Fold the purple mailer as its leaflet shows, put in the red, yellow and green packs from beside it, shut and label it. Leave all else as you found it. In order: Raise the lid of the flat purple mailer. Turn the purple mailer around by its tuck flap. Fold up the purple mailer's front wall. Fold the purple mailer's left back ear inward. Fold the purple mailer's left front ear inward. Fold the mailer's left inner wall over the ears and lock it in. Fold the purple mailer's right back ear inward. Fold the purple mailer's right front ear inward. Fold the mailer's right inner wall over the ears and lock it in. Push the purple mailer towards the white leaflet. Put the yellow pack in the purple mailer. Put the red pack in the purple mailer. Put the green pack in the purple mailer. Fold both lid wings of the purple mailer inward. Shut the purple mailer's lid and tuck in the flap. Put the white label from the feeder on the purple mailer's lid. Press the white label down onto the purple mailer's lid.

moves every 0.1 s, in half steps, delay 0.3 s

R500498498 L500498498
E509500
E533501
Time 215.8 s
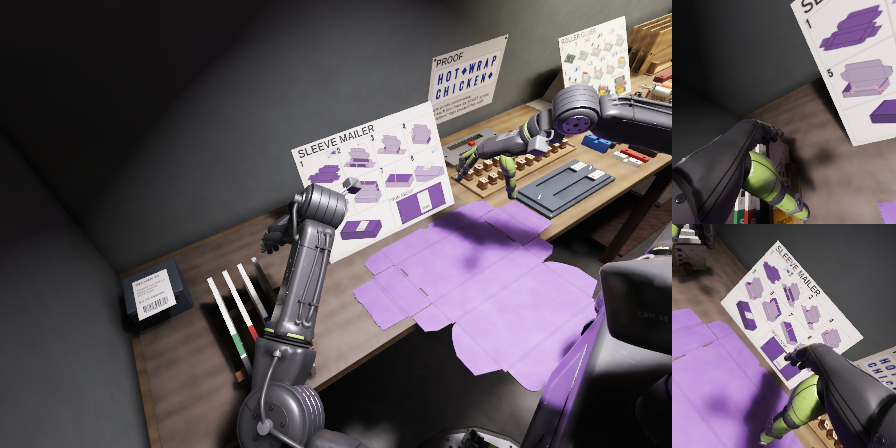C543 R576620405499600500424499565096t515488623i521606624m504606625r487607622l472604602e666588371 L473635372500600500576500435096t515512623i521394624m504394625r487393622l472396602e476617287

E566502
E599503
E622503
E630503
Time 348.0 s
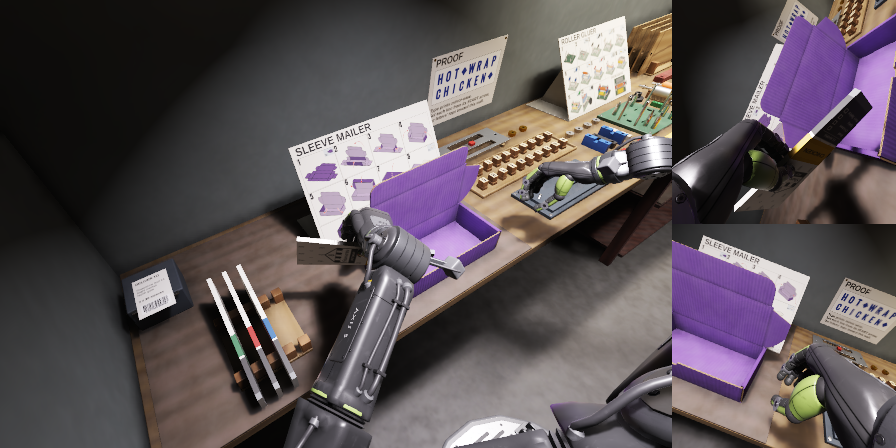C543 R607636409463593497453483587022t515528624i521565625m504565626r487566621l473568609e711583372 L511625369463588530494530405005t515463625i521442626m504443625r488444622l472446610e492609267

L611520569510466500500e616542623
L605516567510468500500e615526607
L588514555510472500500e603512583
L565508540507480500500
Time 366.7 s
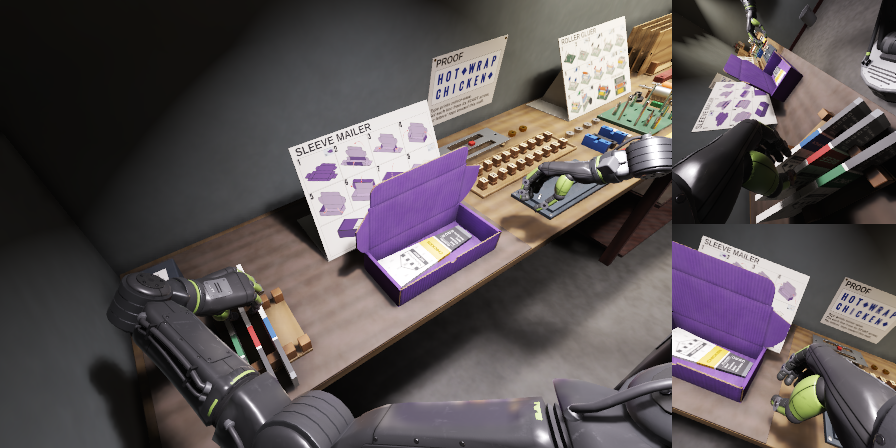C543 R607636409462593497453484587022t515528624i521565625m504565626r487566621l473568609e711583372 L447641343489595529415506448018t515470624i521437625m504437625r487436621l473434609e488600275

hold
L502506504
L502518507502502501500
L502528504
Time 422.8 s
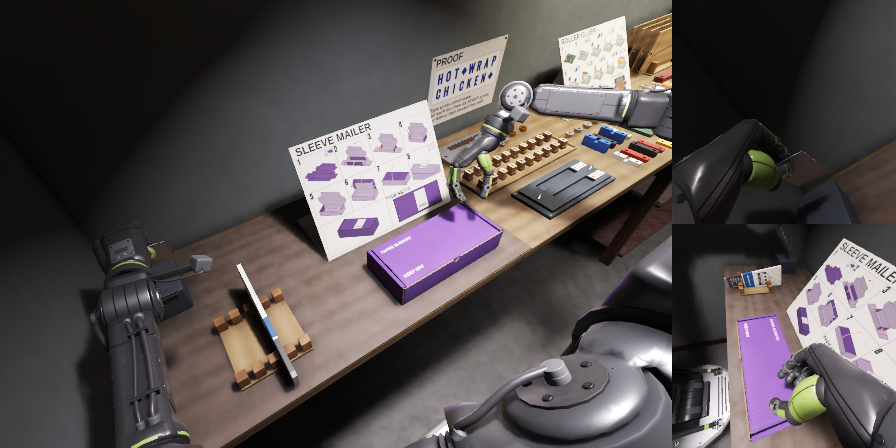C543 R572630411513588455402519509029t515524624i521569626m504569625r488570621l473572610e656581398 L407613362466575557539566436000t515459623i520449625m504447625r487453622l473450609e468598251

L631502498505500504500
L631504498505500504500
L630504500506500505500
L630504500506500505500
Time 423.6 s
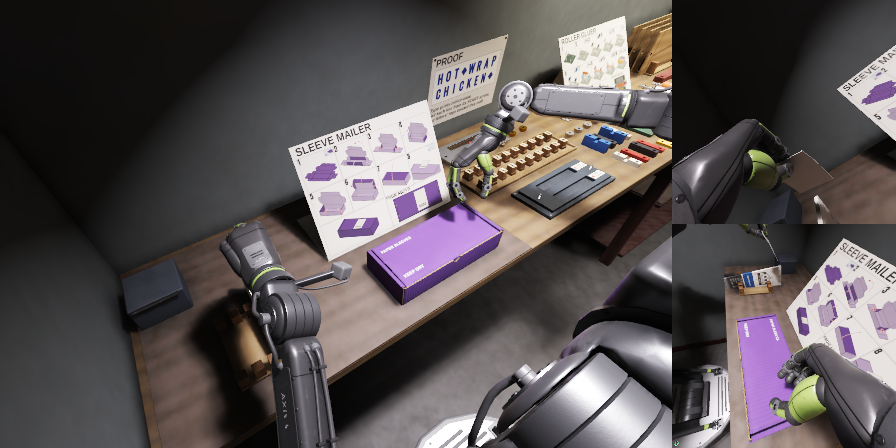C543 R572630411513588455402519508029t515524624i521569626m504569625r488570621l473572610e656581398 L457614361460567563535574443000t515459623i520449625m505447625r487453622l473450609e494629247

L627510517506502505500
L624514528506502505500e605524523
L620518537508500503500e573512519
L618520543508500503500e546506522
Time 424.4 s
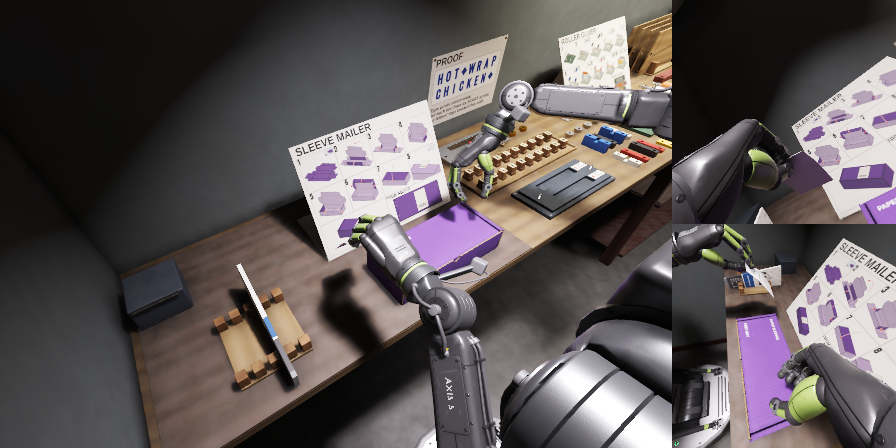C543 R572630411513588455402519508029t515524624i521569626m504569625r488570621l473572610e656581398 L515620372456558569531582451000t515459624i520449625m505447625r487453622l473450609e537645257

L615520543508500503500e541498555
L618520543508500503500e535496566
L613524542506500505500t502491497m500504498e505492584
L594542535505500504500e487488585
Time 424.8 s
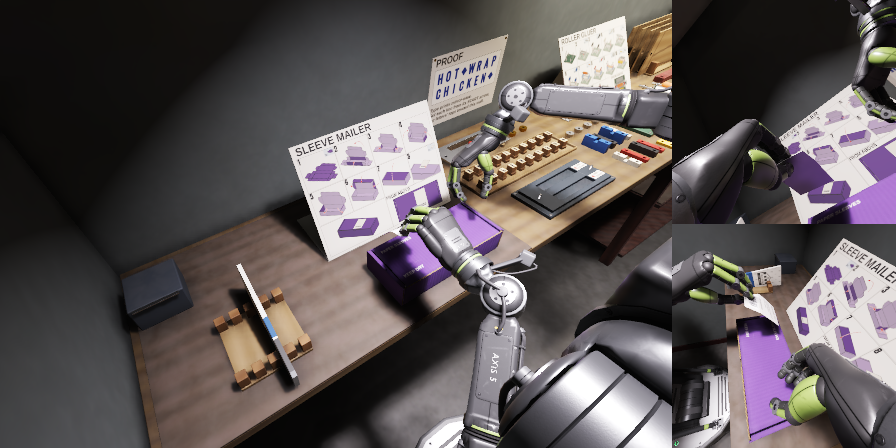C543 R572630411513588455402519508029t515524624i521569626m504569625r488570621l473572610e656581398 L540625382454552572528586456000t515459624i520449625m505447625r487453622l473450609e541645268

L570560527503502502500e485484574
L538568513502502501500e478486553
L509566502e471490536
L497556498e474492525
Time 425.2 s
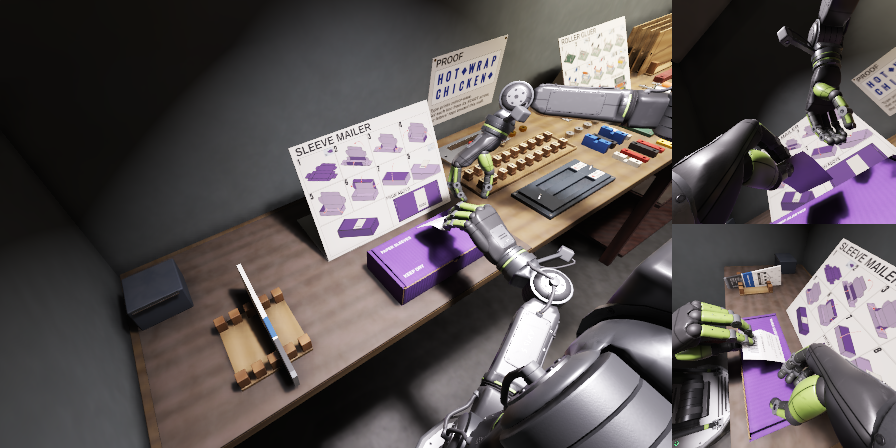C543 R572630411513588455402519509029t515524624i521569626m504569625r488570621l473572610e656581398 L561633391453547575525588460000t515459624i520449625m504447625r487453622l473450609e540643285

L495542496e483492520
L498522496e493494512
L500506497500500500500e501498506
Le502500504
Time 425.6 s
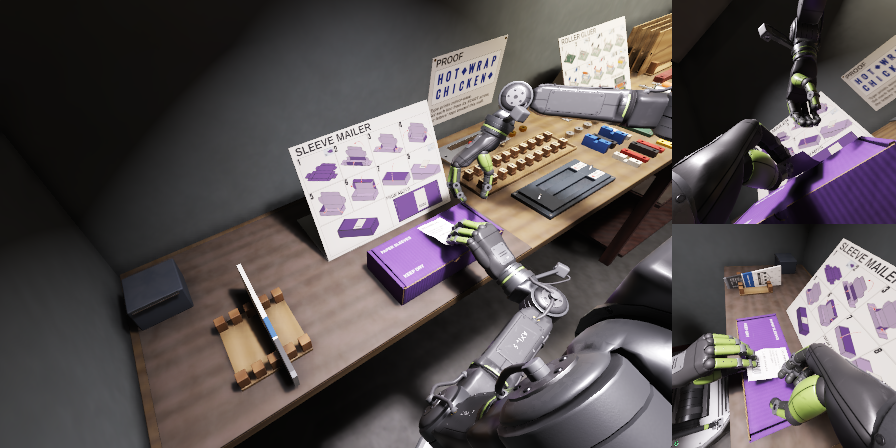C543 R572630411513588455402519508029t515524624i521569626m504569625r488570621l473572610e656581398 L562646391453547575525588460000t515459624i520449625m504447625r487453622l473450609e535641291

hold
R492498494
R468506483 L500498497
R442516471
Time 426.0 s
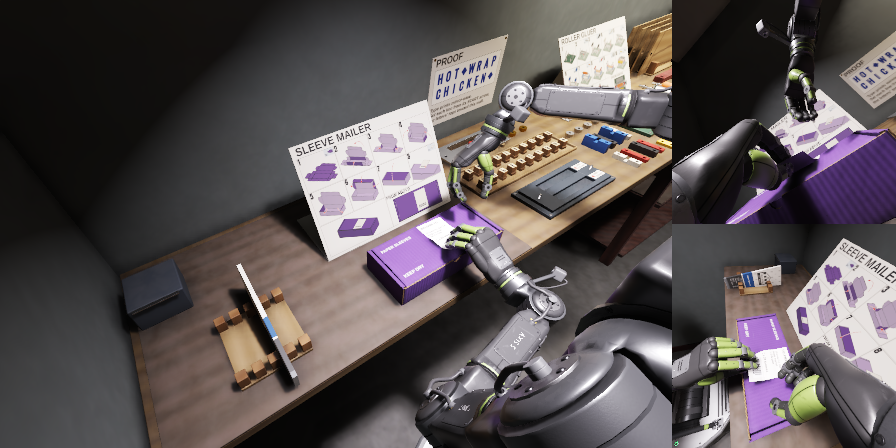C543 R572630411513588455402519509029t515524624i521569626m504569625r488570621l473572610e656581398 L563647391453547575525589460000t515459624i520449625m504447625r487453622l473450609e535641292

R428534459502500501500
R429548455
R452548464
R477540480
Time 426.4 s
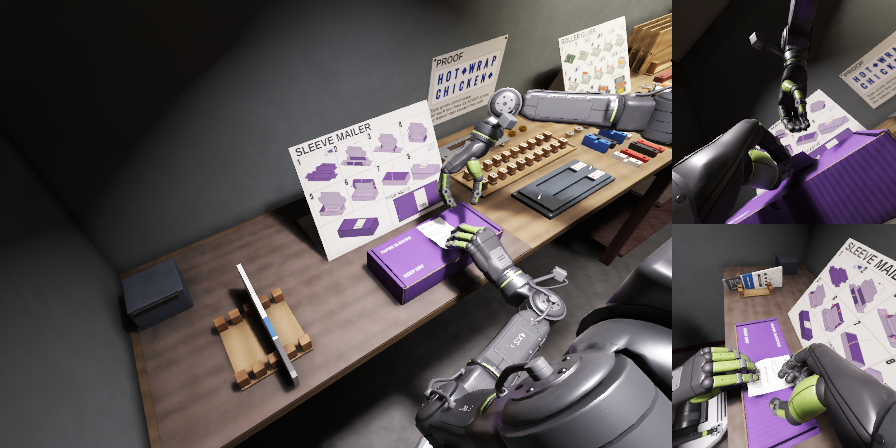C543 R561635406513589456402519509029t515524624i521569626m504569625r488570621l473572610e649584399 L562647391453547575525588460000t515459624i520449625m504447625r487453622l473450609e535641292

R493534492
R500530497e494510498
R500528497e496506499
R500524497
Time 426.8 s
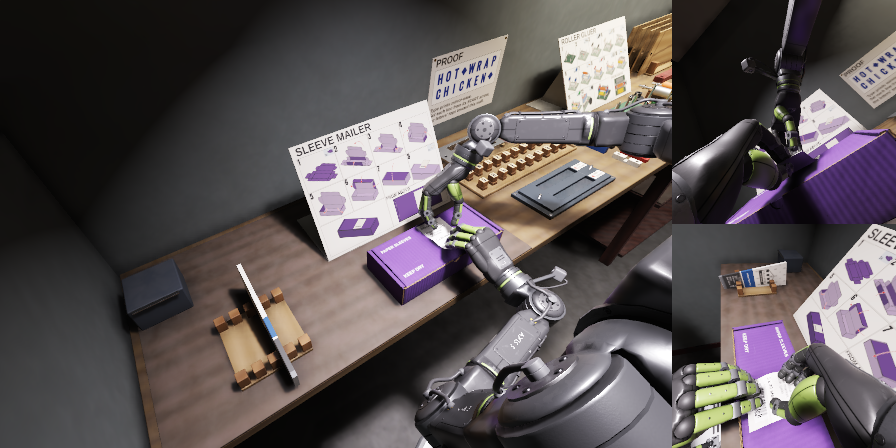C543 R555644402513589456402519509029t515524624i521569626m504569625r488570621l473572610e643589399 L563647391453547575525588460000t515459624i520449625m504447625r487453622l473450609e535641292

R502518497
hold
Rr498507503
Rm500501500
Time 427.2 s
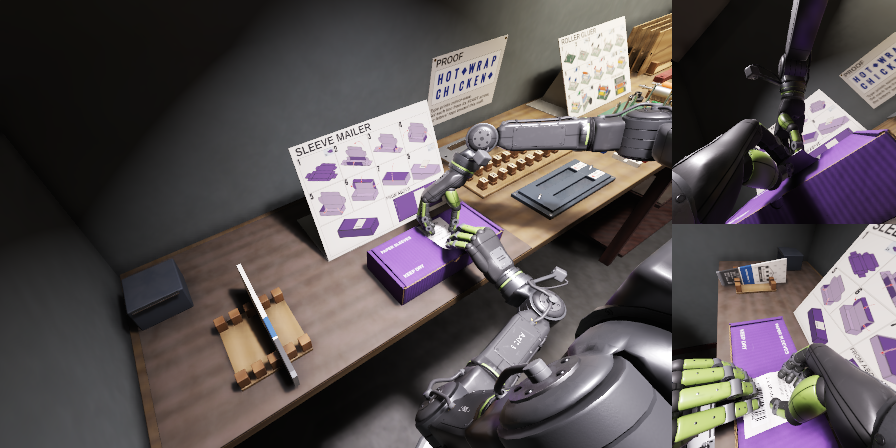C543 R554648402512589456402517509029t515524624i521569626m504569625r489565619l473572610e643590399 L563647391453547575525588460000t515459624i520448625m504447624r487453622l473450609e535641292

Rr497509504 Lt501494498i500506498m500502498
Lt500498500i500502500m500501500
Rr497510504 L498496499t500501500i500499500m500499500r500499500l500499500e493494510
Lt500503500i500497500m500496501r500496500l500496500e488492513
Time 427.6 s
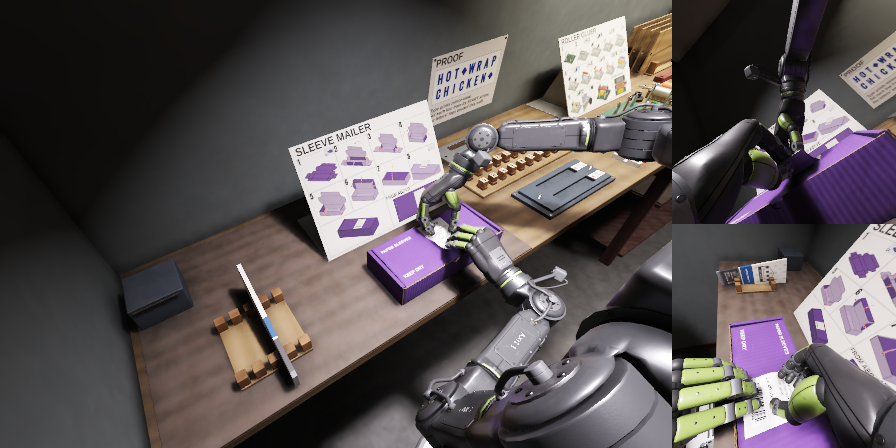C543 R554648402511589457402517509030t515524625i521569626m504569625r489565619l473572610e643590399 L563647391453547575525588460000t515459624i520448625m504447624r487453622l473450609e535641292

Rr497511504 L497496498t500505500i500491501m500494500r500493500l499494500
Rr497512504 L498496496t500513500i500485501m500490501r500485500l500484500e489496512
Rr497513504 Lt499514500i500490500m500492501e488494516
Rr497514504 L498494499t498511500m500494501
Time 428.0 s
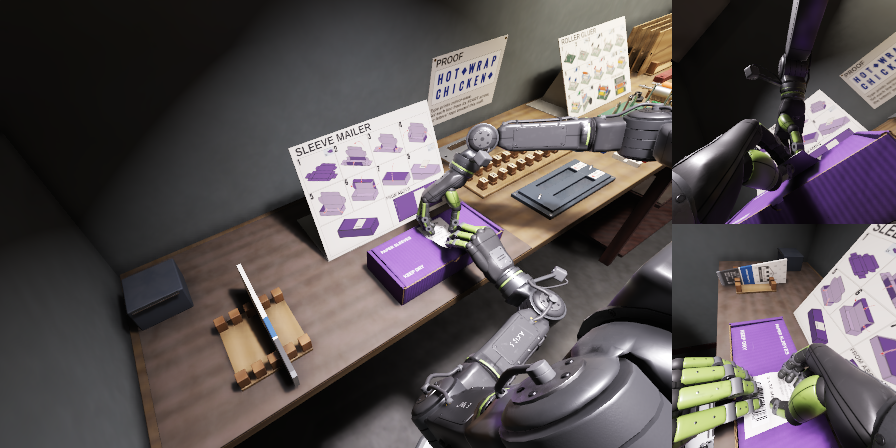C543 R554648402511589457402517509030t515524625i521569626m504569625r488565620l473572610e643590398 L562647391453547575525589460003t516462624i521444626m504444625r487449622l473447609e533640294

Rr496515504 Lt498507499r500495500l500496500e493496510
Rr496516504 L498496496
Rr496517505 L499496494t498501499
Rr496518505 Lt498499500
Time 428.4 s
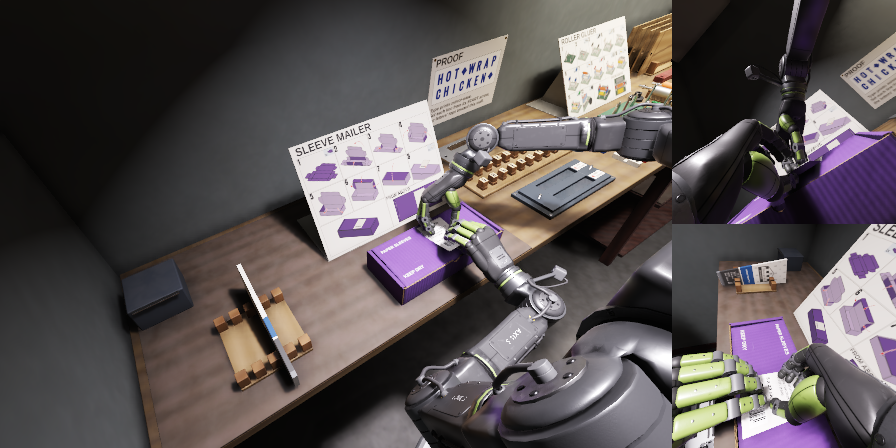C543 R554648402511589457402517509030t515524625i521569626m504569625r488565620l473572610e643590399 L562646391453546575525589461027t516477624i521435626m504435626r487436622l473433609e531639297

Rr496519505 L499496494t498498500
Rr496520504 L499496494t497497500
Rr496520504 L498496496t497497500
Rr496521504 L500496497t498497500
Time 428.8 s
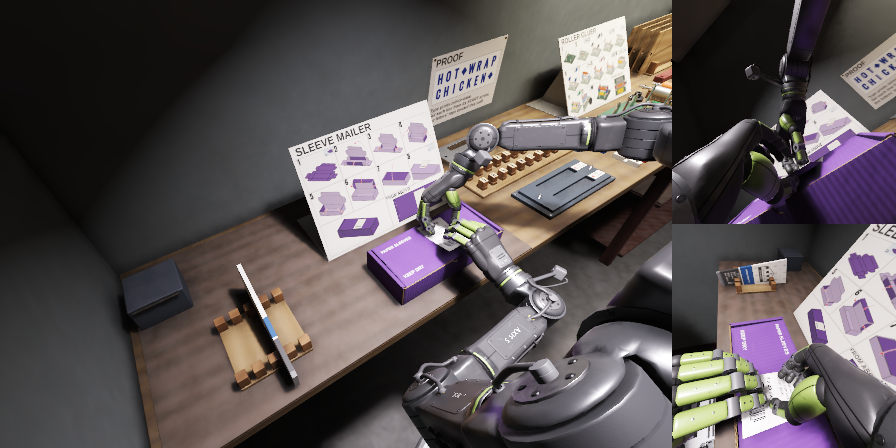C543 R554647402511589457402517509030t515524625i521569626m504569625r488566621l473572610e643590399 L562645391453546575525589461027t516477624i521435626m504435626r487434622l473432609e530639297

L501496496t499497500
Rr495522503 L504496491
L508498483t499498500
Rr495523503 L511498478t499498500
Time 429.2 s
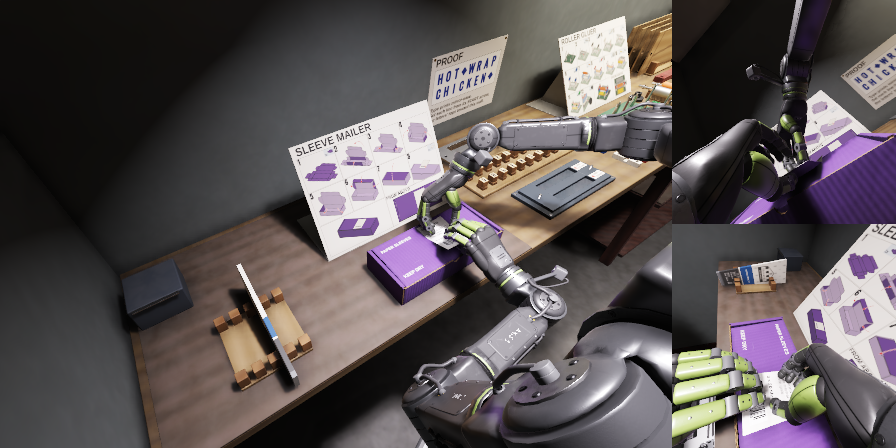C543 R554647402511590457402517509030t515524625i521569626m504569625r488567621l473572610e643590399 L562645391453547575525589460024t514474624i521435626m504435626r487434622l473432609e530639297

Rr495524503 L516496475t499498500
L512500477t501499500
Rr496523503 L514500475
Rr496523503 L516498472t501500500
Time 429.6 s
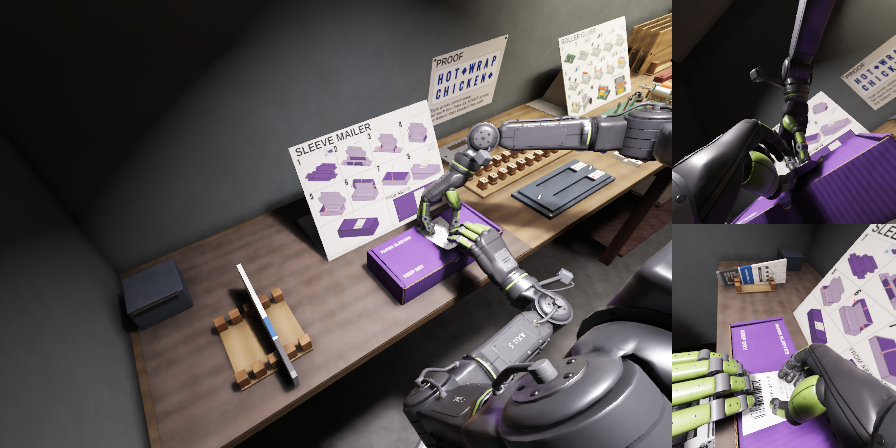C543 R554647402511590457402517509030t515524625i521569626m504569625r487568621l473572610e643590399 L564645388453546575524589461023t513472624i521435626m504435626r487434622l473432609e531639295

L516498472
Rr496524503 L509498484
L501498496
hold
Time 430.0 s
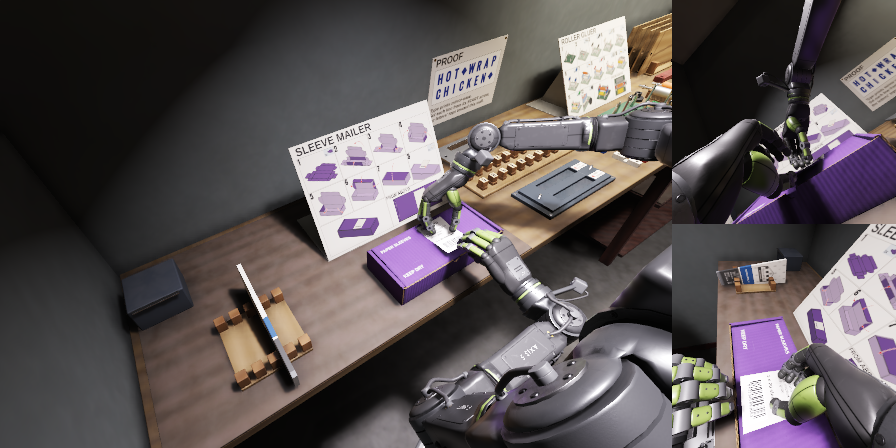C543 R554647402511590457402517509030t515524625i521569626m504569625r487569621l473572610e643590399 L568645381453547575525588460022t515472625i521435626m504435626r487434622l473432609e533641291

hold
hold
hold
Rr495524503 L494502501
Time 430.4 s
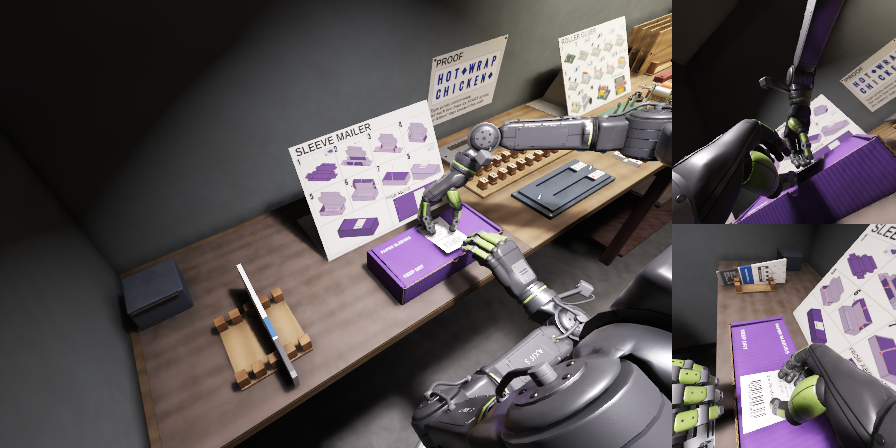C543 R554647402511590457402517509030t515524625i521569626m504569625r488569621l473572610e643590399 L569644380453546575525589461022t515472625i521435626m504435626r487434622l473432609e533641291

L493504502
Rr495525503 L493504502
hold
L496500502
